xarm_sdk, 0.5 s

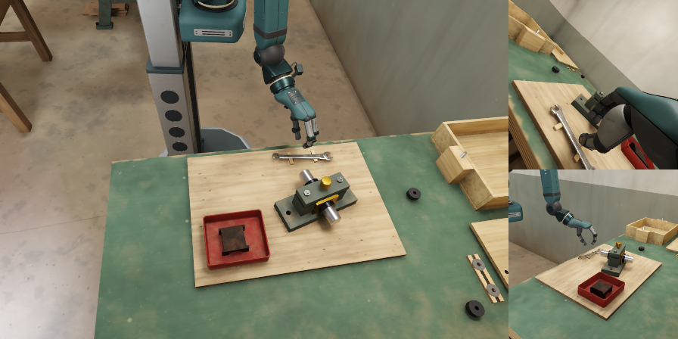R 306 -424 82, 17 -32 -93, 44 -82 36, 31, tips 15 24 124, 21 70 125, 4 70 125. Base. Camera 114 -972 725, 7 57 -82, 100 -3 7
arm.set_servo_cartesian([306.0, -424.4, 82.5, 158.9, 0.0, 28.3])
arm.set_gripper_position(272)
arm.move_thumb(14.9, 24.0, 124.0)
arm.move_index(21.0, 69.7, 125.3)
arm.move_middle(4.1, 69.6, 125.0)
base.move(0.0, 0.0, 0.0)

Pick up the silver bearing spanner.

arm.set_servo_cartesian([312.7, -432.2, 57.0, 173.3, -0.1, 28.9])
arm.set_gripper_position(277)
arm.move_thumb(15.6, 23.5, 123.8)
arm.move_index(20.9, 69.5, 125.2)
arm.move_middle(4.1, 69.8, 125.1)
base.move(-0.1, 0.0, 0.0)
